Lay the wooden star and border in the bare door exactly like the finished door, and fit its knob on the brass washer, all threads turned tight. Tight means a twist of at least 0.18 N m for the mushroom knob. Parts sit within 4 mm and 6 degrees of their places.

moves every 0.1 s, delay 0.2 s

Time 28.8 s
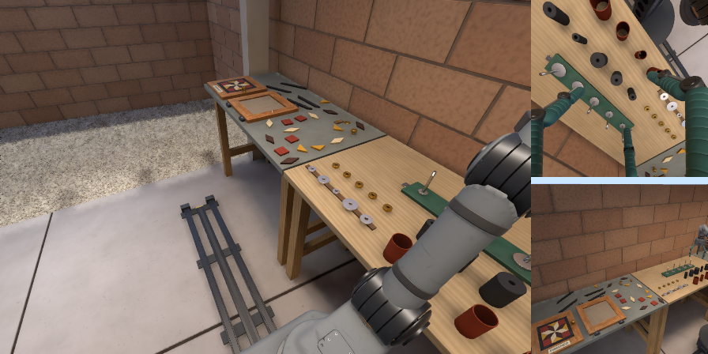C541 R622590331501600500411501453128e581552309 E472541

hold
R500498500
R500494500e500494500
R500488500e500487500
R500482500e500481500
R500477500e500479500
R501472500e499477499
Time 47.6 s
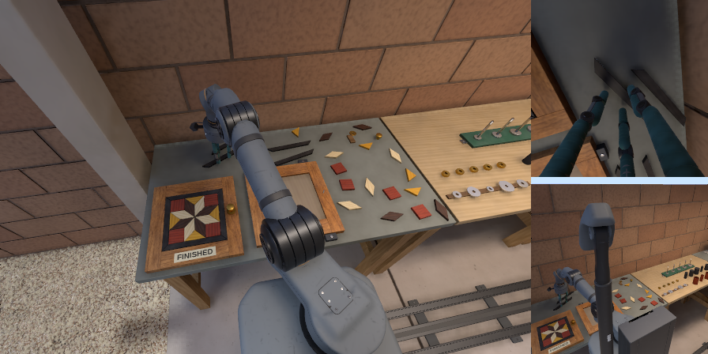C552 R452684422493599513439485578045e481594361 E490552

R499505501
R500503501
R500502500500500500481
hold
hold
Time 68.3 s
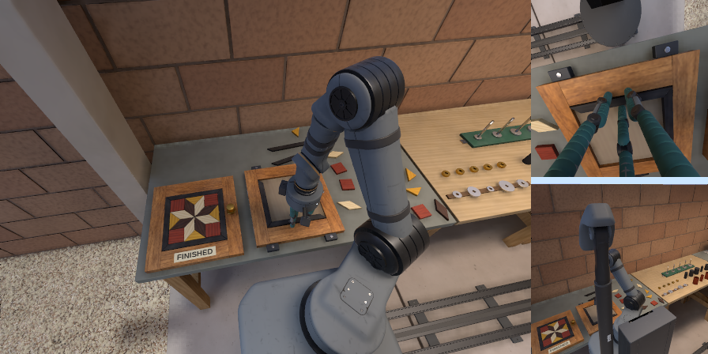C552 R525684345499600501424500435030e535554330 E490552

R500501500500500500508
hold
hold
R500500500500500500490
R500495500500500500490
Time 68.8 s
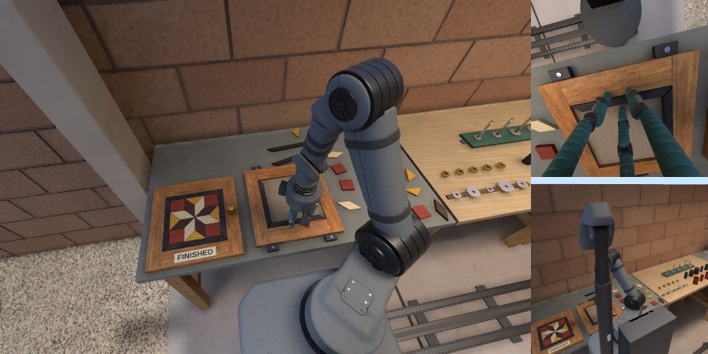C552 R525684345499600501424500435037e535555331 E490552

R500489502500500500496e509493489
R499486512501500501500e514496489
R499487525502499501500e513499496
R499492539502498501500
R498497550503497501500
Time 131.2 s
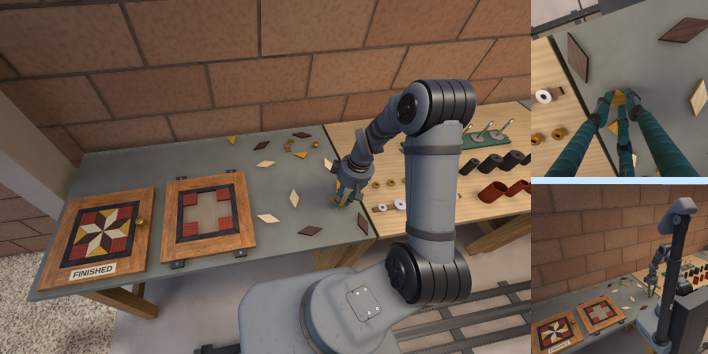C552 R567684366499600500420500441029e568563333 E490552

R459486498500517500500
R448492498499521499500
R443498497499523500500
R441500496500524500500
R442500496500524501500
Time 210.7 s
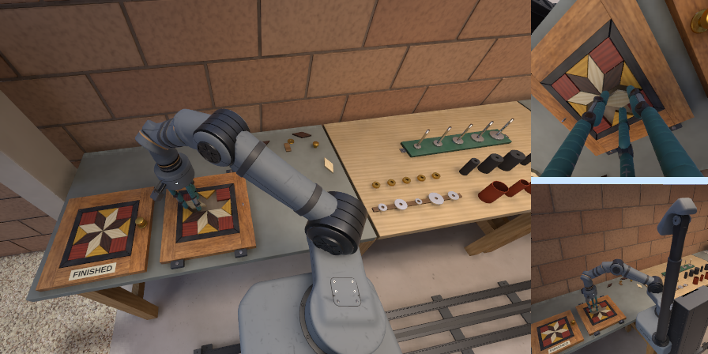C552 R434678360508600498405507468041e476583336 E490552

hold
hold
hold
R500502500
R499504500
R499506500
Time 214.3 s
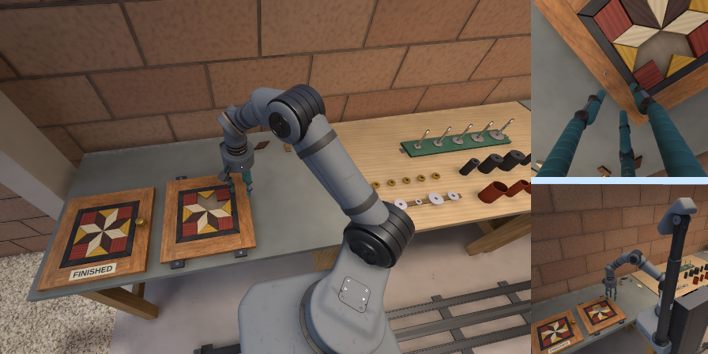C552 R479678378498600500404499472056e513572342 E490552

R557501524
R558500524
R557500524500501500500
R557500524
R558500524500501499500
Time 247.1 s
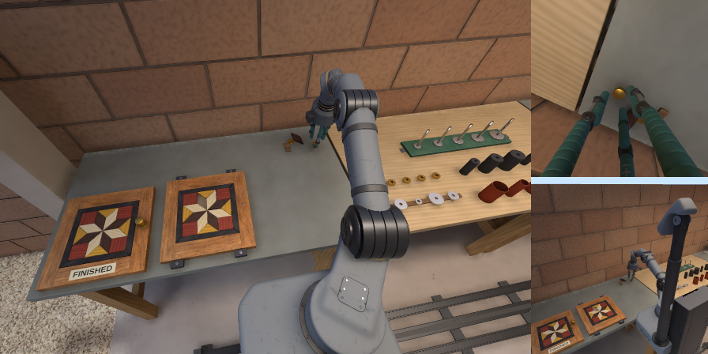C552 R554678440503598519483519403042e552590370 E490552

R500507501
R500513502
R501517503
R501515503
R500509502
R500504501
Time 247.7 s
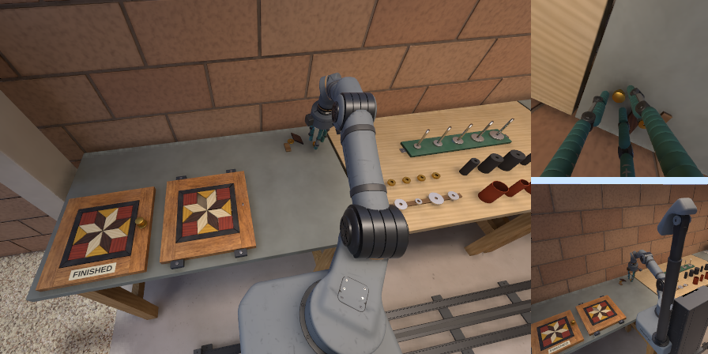C552 R554683441503598518483519403042e552594371 E490552

hold
R500500500
R500500500500500500478
R500500500
hold
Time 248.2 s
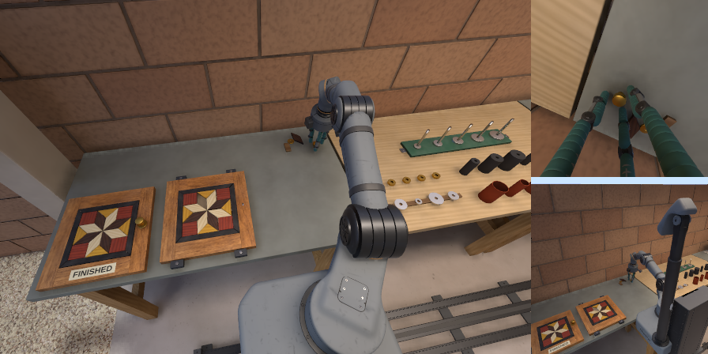C552 R555685441503598519483519403042e552596372 E490552

hold
hold
hold
hold
hold
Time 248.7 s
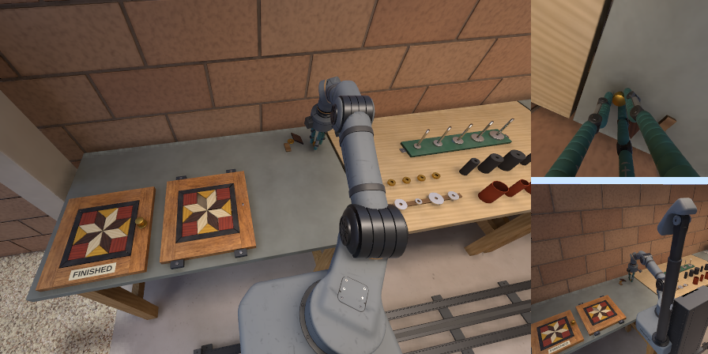C552 R555685441503598519483519403027e552596372 E490552

R500500500500500500490
hold
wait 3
R500494500
R499487499
R495479494
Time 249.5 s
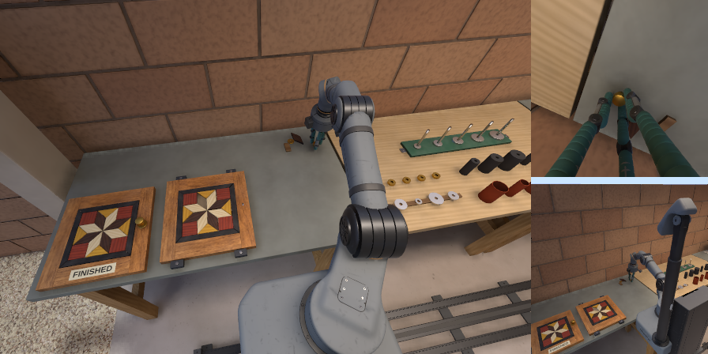C552 R555685441503598519483519403026e552596372 E490552

R490477486
R480479475
R472487465
R469497461e490475475
R472505463e491483478
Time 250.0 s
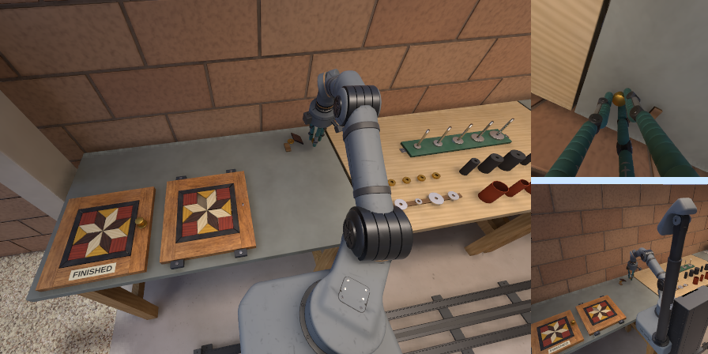C552 R550676435503598519483519403026e550584366 E490552

R479512471e493493485
R485515480e494500493
R492514489e496503499
R497510496
R499505499
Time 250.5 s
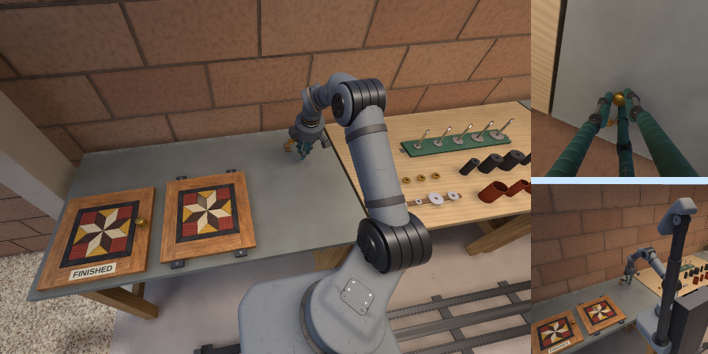C552 R537679419503598519483519403026e545576356 E490552

hold
hold
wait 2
R500504500
R500508500
R500508500
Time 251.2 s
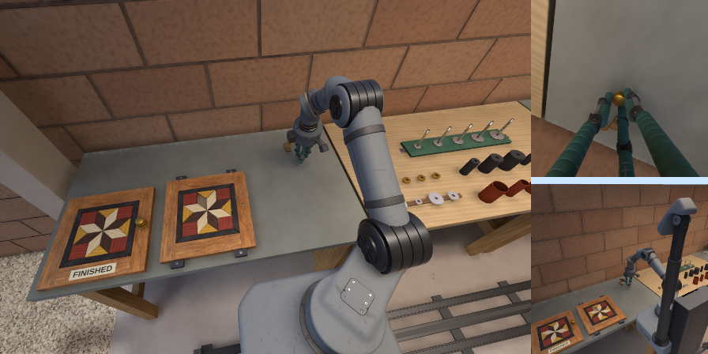C552 R536682418502598519483519403026e545577357 E490552

R500505500
R500503500
R500502500
hold
hold
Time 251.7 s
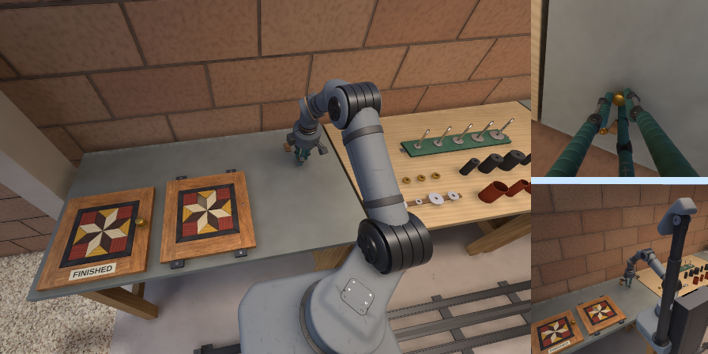C552 R536685418503598519483519403026e544579358 E490552

hold
R500500500500500500511
hold
hold
hold
hold
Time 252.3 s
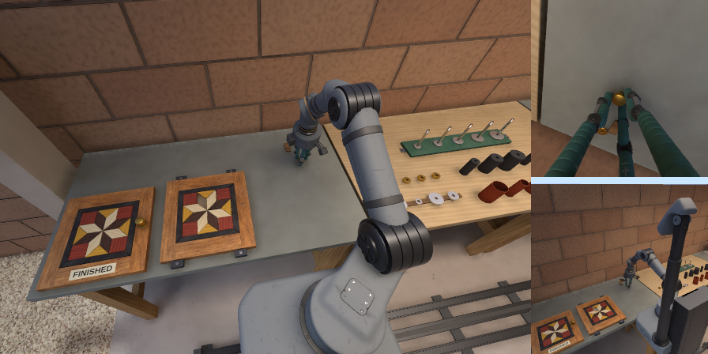C552 R536685418502598519483519403032e544579358 E490552

hold
R500497500500500500485
R500491500
R500485504501501501500
R499481512502503502500
R496484526504507504500
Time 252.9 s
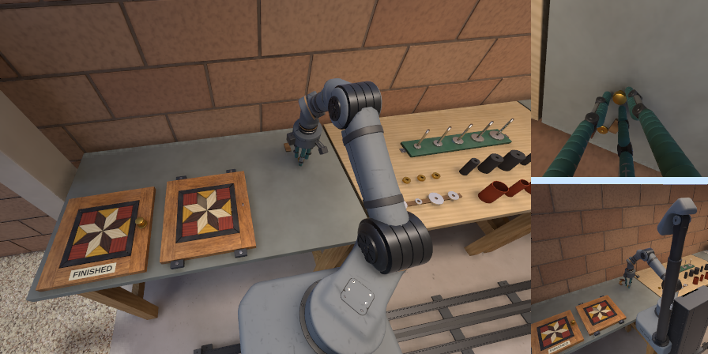C552 R535684418502598519483519403031e545578357 E490552

R493492541507512508500
R492498553509516511500
R492499560511518513500
R492499560511517514500
R492500554510515513500
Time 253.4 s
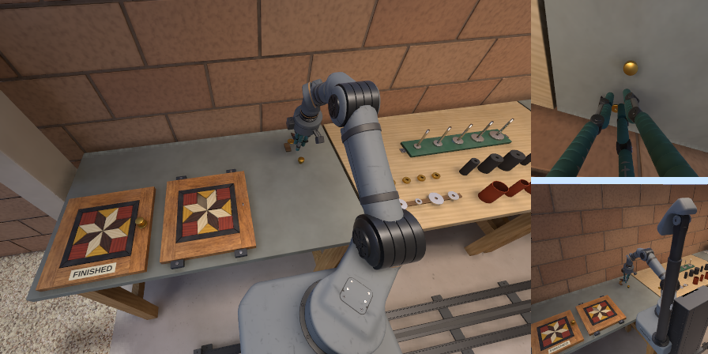C552 R533677434496596528465525410023e545582362 E490552

R494501545508513511500
R495502535507510509500
R497504525505507507500
R498506514504504504500
R499505507502502502500
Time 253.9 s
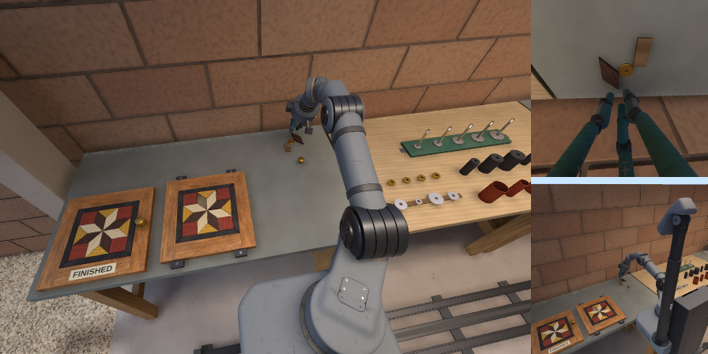C552 R530677460485589544438526426023e545596372 E490552

R500502502501501501500
hold
hold
hold
hold
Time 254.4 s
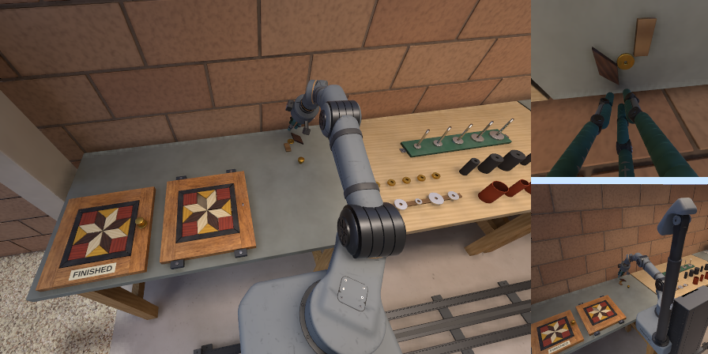C552 R529679464483587547434525430023e545600373 E490552

R498507502
R497513504
R497515503
R498512501
R501509499
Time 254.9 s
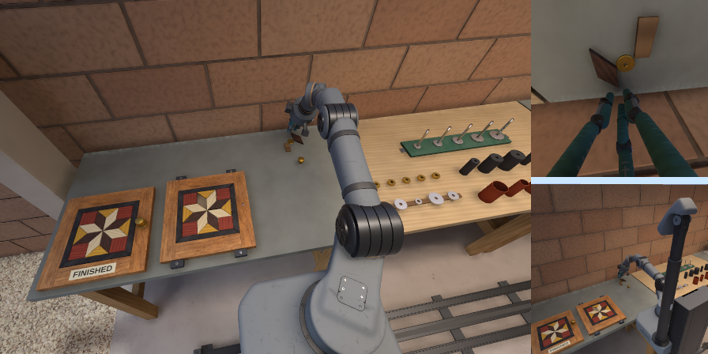C552 R528683465483587547434525429023e544603374 E490552

R501506499
R502504498
R504501495
R508499493
R511499492e511496493
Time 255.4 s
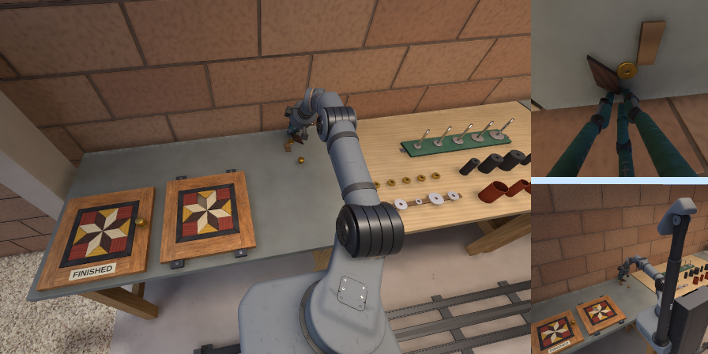C552 R529687464483587547434526430023e545605374 E490552

R513500492
R515501490
R516500487
R516500484
R514500482
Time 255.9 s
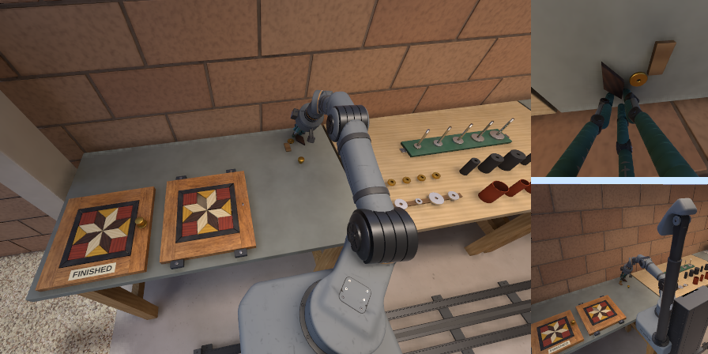C552 R536686460483586547434526430023e550602371 E490552

R511500480
R510500479
R509500479500500500500
R509500478
R509500478
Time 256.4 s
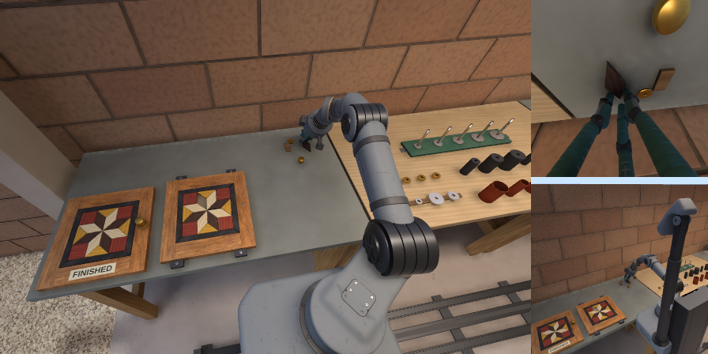C552 R542686451483586548434526430023e557596364 E490552

R509500478
R509501479
R508501481
R506500484
R504500489
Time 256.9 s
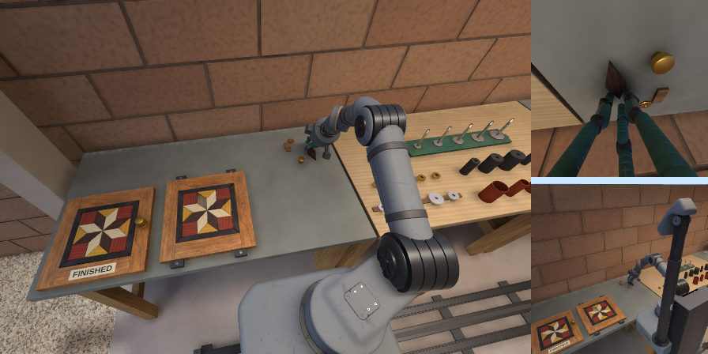C552 R547686438483586548434526430023e562590355 E490552

R503500493
hold
hold
hold
hold
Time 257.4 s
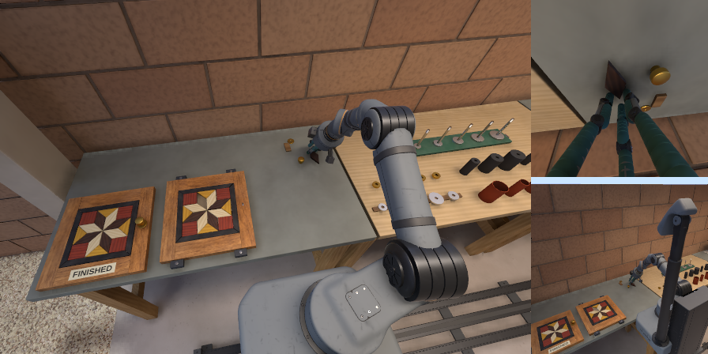C552 R549686433483586548434526430023e564589351 E490552

R500494500500500500534
R500489500499501500500
R500489499495504501500
R500493498491508502500
R501495497486513501500
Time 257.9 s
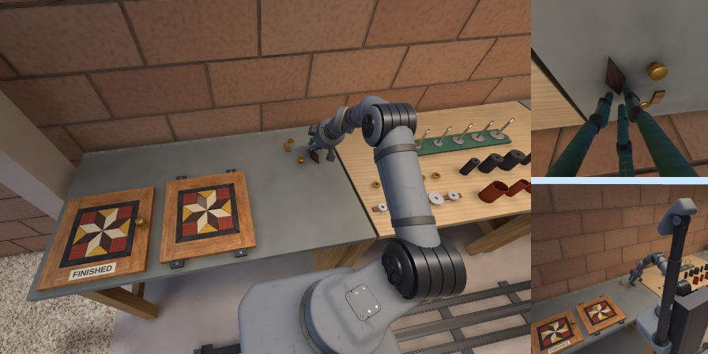C552 R549683433484587547433525430029e564587351 E490552

R502494495483516501500
R503495492482519500500
R504496490481521498500
R504498490482519497500
R503500492485517497500
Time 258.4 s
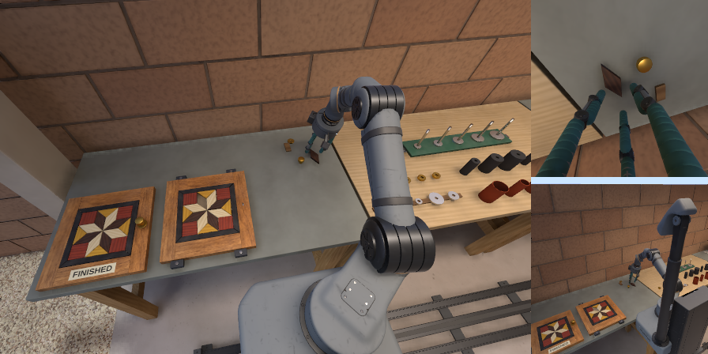C552 R550680430491597524415505448057e559582360 E490552

R503501493488514497500
R502501494491511497500
R501501496494507498500
R500501499497504498500
hold
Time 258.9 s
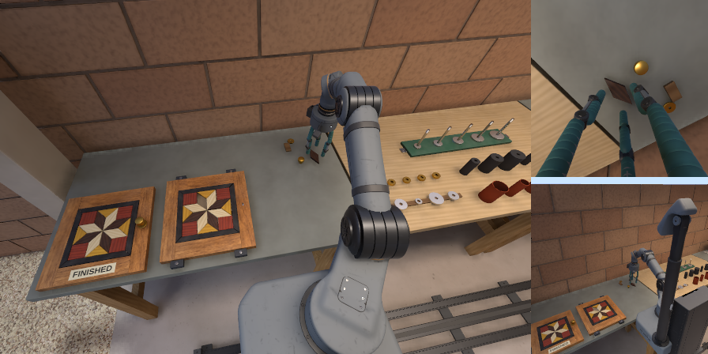C552 R552680426498600503404500471057e552587369 E490552

R500500500
hold
hold
hold
R501508500500496500500
R502515500500493500500
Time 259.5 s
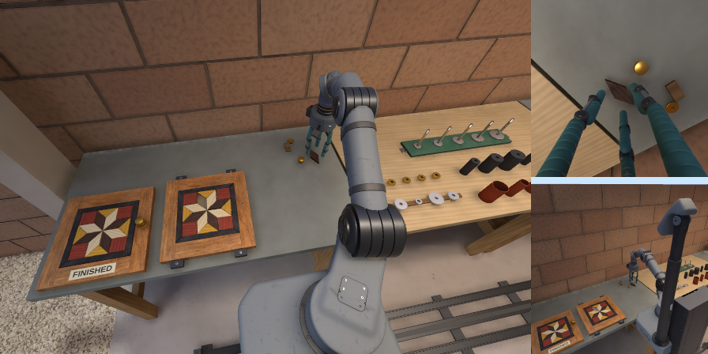C552 R552680426500600501403500474057e551589370 E490552

R502515500500495500500
R500511501
R499507500
R500504500
hold
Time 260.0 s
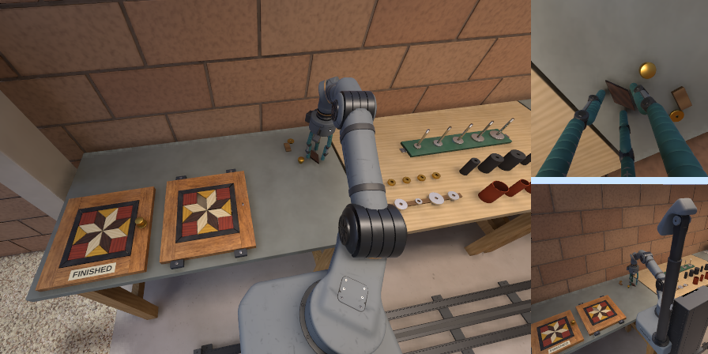C552 R552686426500600501405501467057e551592371 E490552

hold
R500500500500500500480
hold
hold
hold
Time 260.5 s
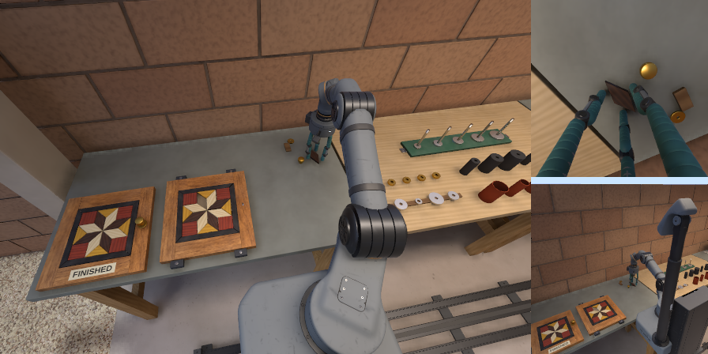C552 R552687426500600501405501467052e551592371 E490552

hold
hold
R500500500500500500493
R500500500500500500504
hold
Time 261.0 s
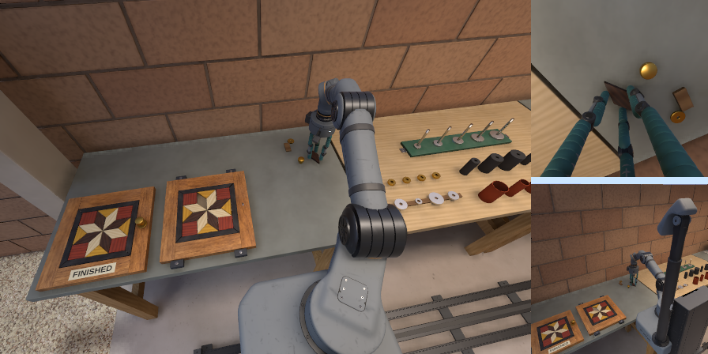C552 R552687426500600501405501467041e551592371 E490552

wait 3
R500494500
R498487499
R493480496499499500500
R485477493
R472481486499498500500e488481488
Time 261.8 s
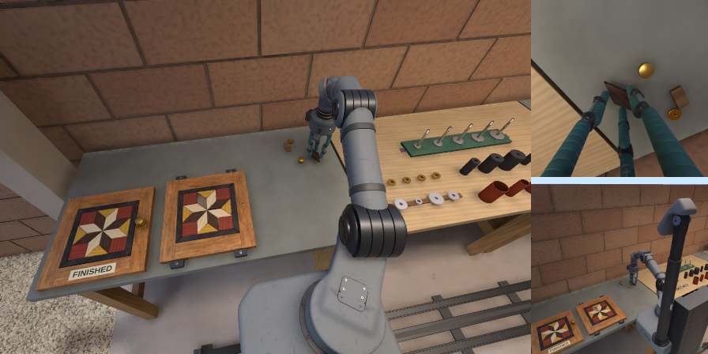C552 R552683426500600501405501467041e551591370 E490552

R460487479499497500500
R452494473498497499500
R446498471498497499500
R443500470498497500500
R444500470498497500500
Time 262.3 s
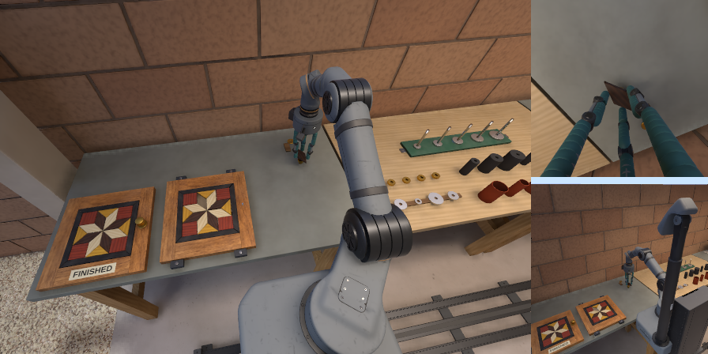C552 R532676416501600499407501463041e542581365 E490552

R445500470498497500500
R444500471498496500500
R443500471498496499500
R444500471499496499500
R444500470499497500500e467501486
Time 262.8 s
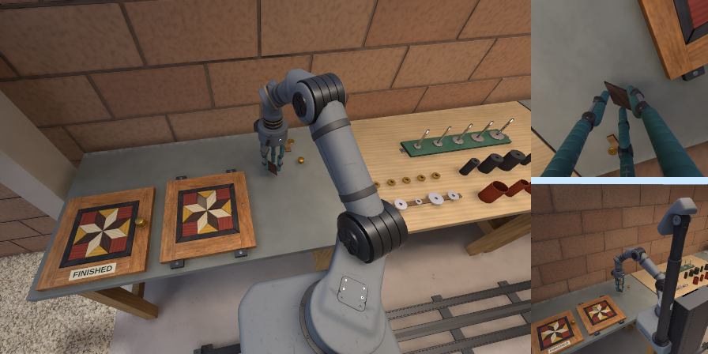C552 R502676400502600497410500457041e525575357 E490552

R444499470498497500500e467505487
R445499471498497500500
R444500471498496500500
R444501471499496500500
R445500472499497500500
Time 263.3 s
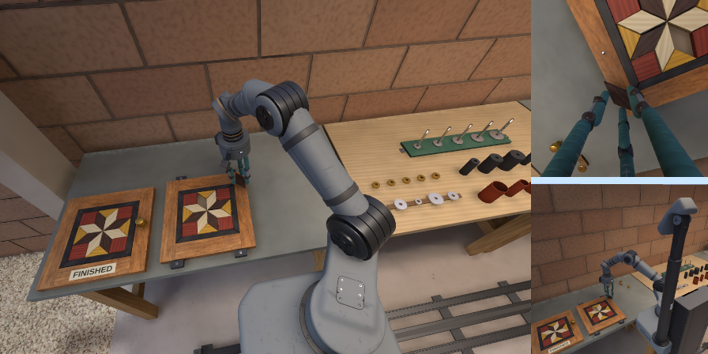C552 R471676384503600494412500452041e505576350 E490552

R451500474499497501500
R458501477499497500500
R467503482499498500500
R475505488
R485507493499499501500
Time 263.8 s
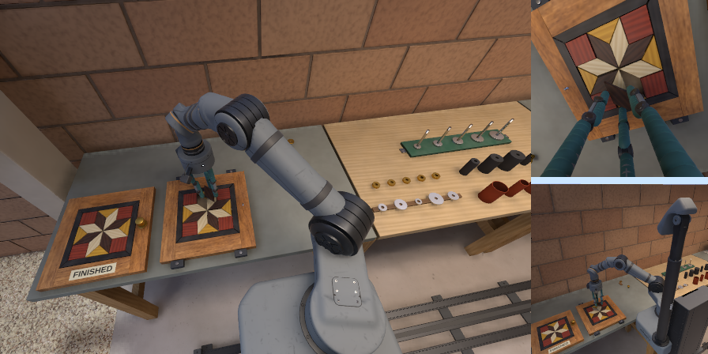C552 R445676370505600493416500446041e485579344 E490552

R493507497
R498504499
hold
hold
hold
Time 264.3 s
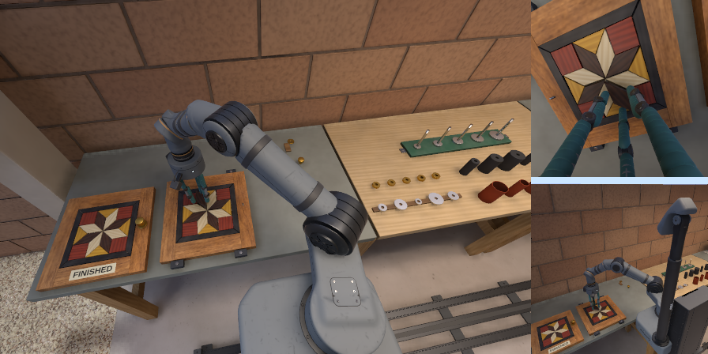C552 R439679367504600492416499446041e479583343 E490552

hold
R500502500500501500500
R500504499500502500500
R500505499
R501506500
R501504500501500500500
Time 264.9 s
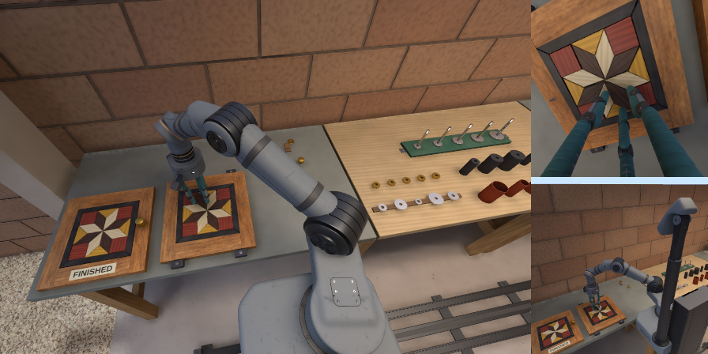C552 R439680367504600492415499447041e480583343 E490552

R500502500502500501500
R500502500503500502500
R501503499504500503500
R501504499505500503500
R500503499504500503500
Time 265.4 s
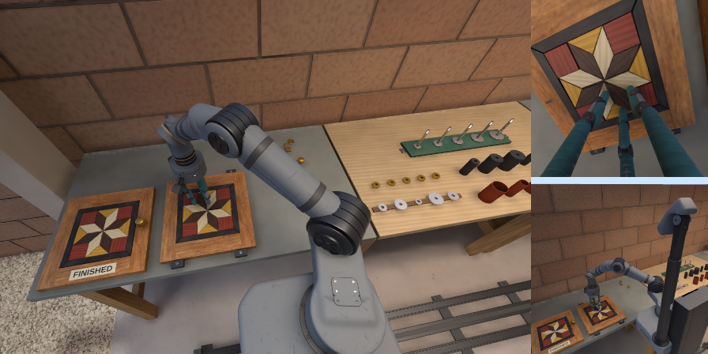C552 R439682367502600495415499447041e480583342 E490552

hold
R500501500
hold
hold
hold
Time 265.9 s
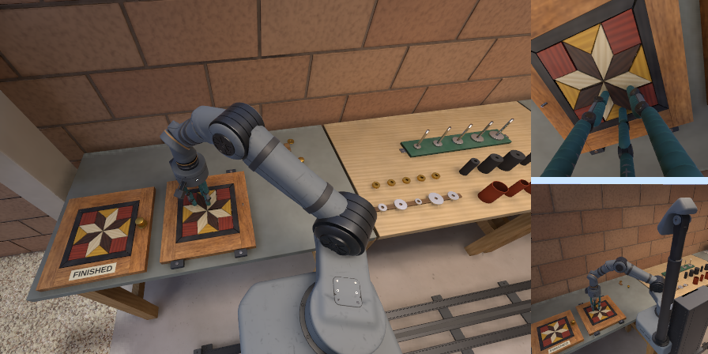C552 R439683367499600500415499447041e483581340 E490552

R500501500500500500510
R500501500500500500508
hold
hold
R500500501500500500463
R501495501
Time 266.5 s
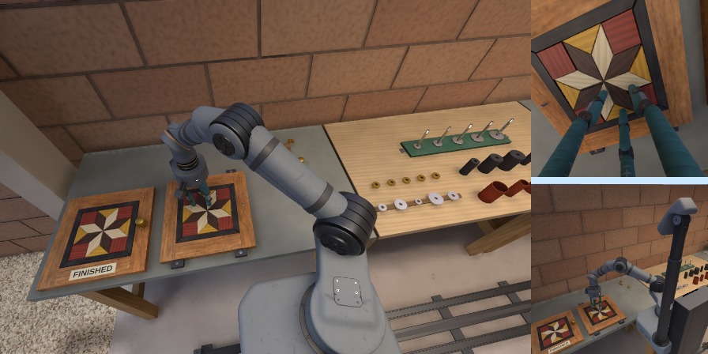C552 R439683367499600500415499447049e483581340 E490552

R502489502
R510486510501498501500
R518488520502496502500
R528493530503493503500
R534498537504491504500
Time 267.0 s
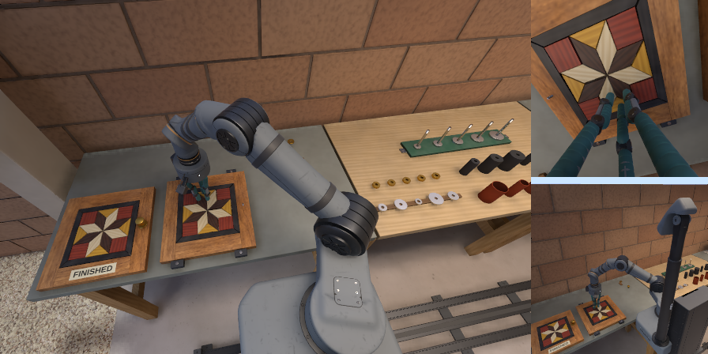C552 R443679370498600502416499445017e486579340 E490552

R541500543505490504500e539500514
R544500546506489504500e540501515
R545500548507489504500
R544500548507489504500
R544500548507489504500
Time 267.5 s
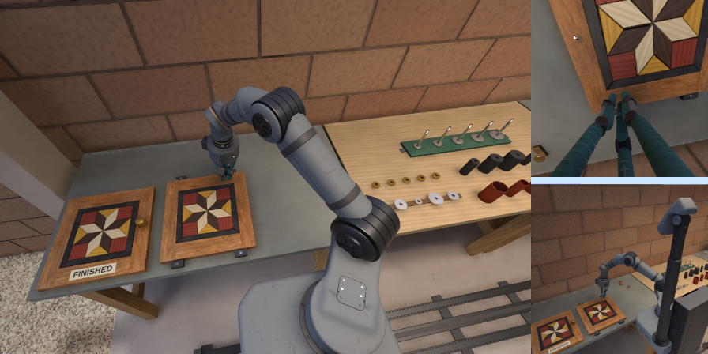C552 R460678389491599508426499433012e503577347 E490552

R545500548508489504500
R545500547508489503500
R545499548508489503500
R544500548508489503500
R545500548509489503500
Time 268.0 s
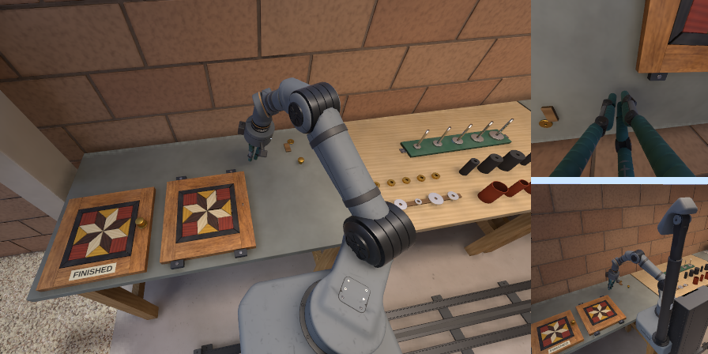C552 R487678417481596520443505418012e523579356 E490552

R545500547509489502500
R544500547509490502500
R538500543509491502500
R533500537508492502500
R527501529507493501500
